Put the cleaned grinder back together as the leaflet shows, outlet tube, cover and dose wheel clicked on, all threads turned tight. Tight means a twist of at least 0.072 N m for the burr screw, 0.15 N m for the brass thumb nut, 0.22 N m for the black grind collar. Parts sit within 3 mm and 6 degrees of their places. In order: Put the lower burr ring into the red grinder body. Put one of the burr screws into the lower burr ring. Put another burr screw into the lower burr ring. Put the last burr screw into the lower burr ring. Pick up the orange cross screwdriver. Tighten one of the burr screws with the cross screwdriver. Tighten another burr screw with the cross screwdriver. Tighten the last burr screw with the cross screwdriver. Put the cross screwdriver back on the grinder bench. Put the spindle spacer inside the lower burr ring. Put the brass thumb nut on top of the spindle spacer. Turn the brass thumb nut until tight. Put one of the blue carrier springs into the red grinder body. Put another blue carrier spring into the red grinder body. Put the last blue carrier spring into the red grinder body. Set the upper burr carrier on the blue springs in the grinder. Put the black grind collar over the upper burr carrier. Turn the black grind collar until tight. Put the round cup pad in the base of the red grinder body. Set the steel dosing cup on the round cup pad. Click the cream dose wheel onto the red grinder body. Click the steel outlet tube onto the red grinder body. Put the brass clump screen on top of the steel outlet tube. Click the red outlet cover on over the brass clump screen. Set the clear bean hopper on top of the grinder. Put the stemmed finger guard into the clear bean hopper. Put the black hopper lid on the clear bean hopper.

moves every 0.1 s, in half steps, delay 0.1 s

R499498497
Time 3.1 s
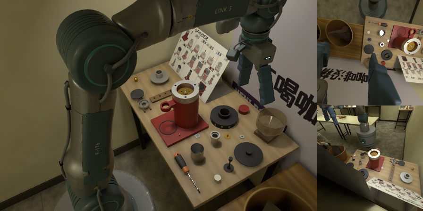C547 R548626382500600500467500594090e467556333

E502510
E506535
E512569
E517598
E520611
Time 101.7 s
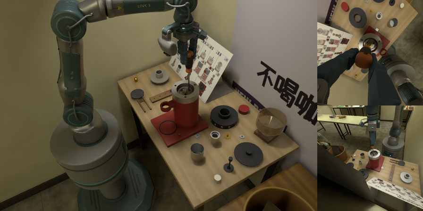C547 R509653450499600500430499429031e417589432

R497500503
R499504501
R499508501501508499500
R497508506501548499500
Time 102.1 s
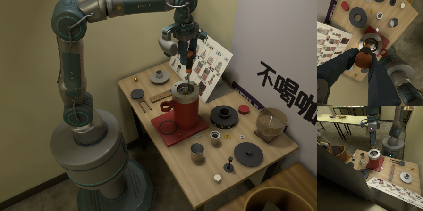C547 R509654451499600500430499429031e417589433

R496504513501594499500
R498502519500620500500
R502502517500626500500
R506502516502626499500
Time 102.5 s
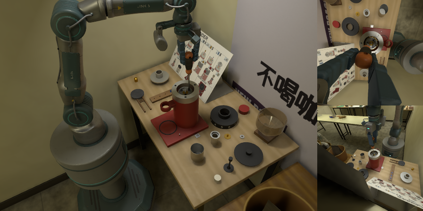C547 R509655454500600500400500495031e417589433

R507502512502626498500
R512502510502626498500
R514502507502626499500
R517502503502626499500
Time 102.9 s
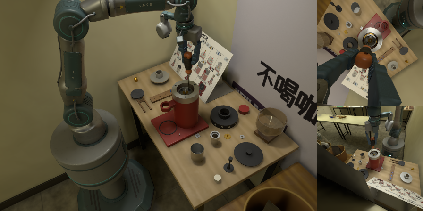C547 R511655456501600500432501573031e419590434

R517502499501626499500
R515502495501628498500
R513502492501628498500
R513502489498626498500
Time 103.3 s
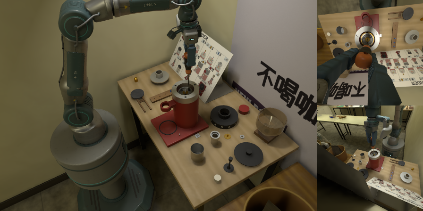C547 R515655456501600500501500600031e421591435

R510502487498626500500
R507502483500626500500
R502502480499626498500
R497502480499626499500
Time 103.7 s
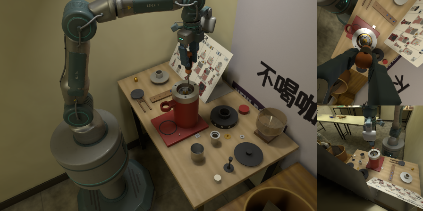C547 R517655453501600499577500563031e424591434

R496502481497626501500
R492502482499626502500
R488502482498626500500
R483500487498628500500
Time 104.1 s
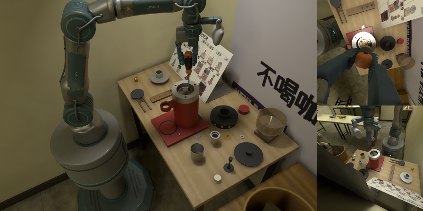C547 R516655450500600499598500482031e423591433

R483500491498620501500
R487500494498578501500
R493500495499532501500
hold
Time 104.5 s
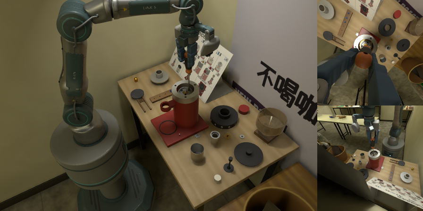C547 R514655448500600499565499424031e421590433

hold
hold
R496492499
R497484500499490502500
R503482503499450502500
